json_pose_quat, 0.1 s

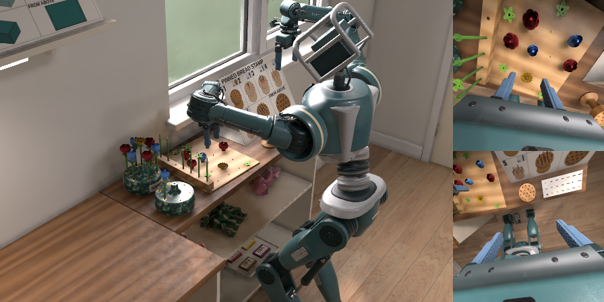R 331 -160 390, 0 0 -100, 0 -100 0, 110. L 469 131 131, -1 0 -100, 7 -100 0, 52. Base. Camera -733 1637 1229, 52 -69 -51, -80 -61 1
{"right": {"position": [0.331, -0.160, 0.390], "rotation": [0.000, -1.000, 0.000, 0.000], "gripper": 0.110}, "left": {"position": [0.469, 0.131, 0.131], "rotation": [0.002, 0.999, 0.034, -0.003], "gripper": 0.052}, "base": [0.000, 0.000, 0.000]}

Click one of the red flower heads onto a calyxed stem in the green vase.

{"right": {"position": [0.331, -0.159, 0.390]}, "left": {"position": [0.482, 0.087, 0.109], "rotation": [0.006, 1.000, 0.021, 0.000]}}
